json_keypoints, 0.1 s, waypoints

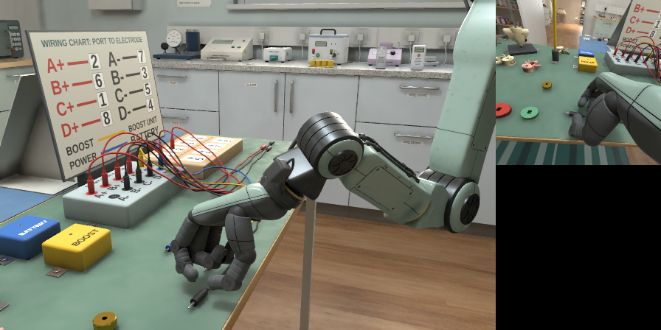R 462 411 740, 12 44 -89, 96 -27 0, 8, tips 22 37 129, 23 76 131, 8 52 89, -13 49 79. Base. Camera 235 881 1084, 31 -90 -30, -94 -33 1
{"arm": {"points": [448.0, 359.1, 847.2, 449.1, 415.1, 740.2, 475.8, 407.6, 740.1], "thumb": [22.5, 37.1, 129.1], "index": [23.5, 76.1, 130.6], "middle": [7.9, 52.0, 89.0], "ring": [-13.4, 48.6, 79.4]}, "base": [0.0, 0.0, 0.000]}

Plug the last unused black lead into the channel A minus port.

{"arm": {"points": [447.2, 357.3, 830.9, 448.3, 413.3, 723.8, 475.0, 405.7, 723.7], "thumb": [22.5, 37.2, 129.1], "index": [23.4, 76.3, 130.6], "middle": [7.9, 51.9, 89.1], "ring": [-13.5, 48.8, 78.5]}, "base": [0.0, 0.2, 0.000]}
